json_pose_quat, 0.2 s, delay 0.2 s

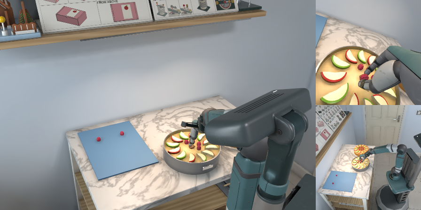R 438 -255 101, 20 11 -97, 60 -80 3, 6, tips 16 32 124, 15 63 126, 6 44 71. Base. Camera -200 635 894, 59 -63 -50, -72 -69 1
{"arm": {"position": [0.438, -0.255, 0.101], "rotation": [0.022, -0.943, -0.313, -0.112], "gripper": 0.006, "thumb": [0.016, 0.032, 0.124], "index": [0.015, 0.063, 0.126], "middle": [0.006, 0.044, 0.071]}, "base": [0.000, 0.000, 0.000]}

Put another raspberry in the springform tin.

{"arm": {"position": [0.421, -0.263, 0.099], "rotation": [0.024, -0.948, -0.299, -0.108], "gripper": 0.004, "thumb": [0.016, 0.034, 0.124], "index": [0.015, 0.061, 0.125]}}
